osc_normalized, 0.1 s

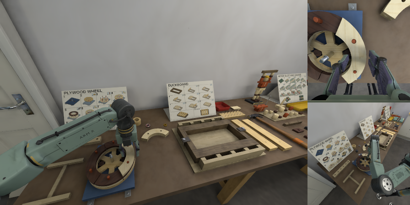R 582 26 76, -1 0 -100, 0 -100 0, 55. Base. Camera 245 -19 534, 85 -19 -49, -21 -98 0

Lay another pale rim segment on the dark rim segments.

[0.060, -0.060, 0.060, 0.000, 0.000, 0.148, 0.08, 0.000, 0.000, 0.000]
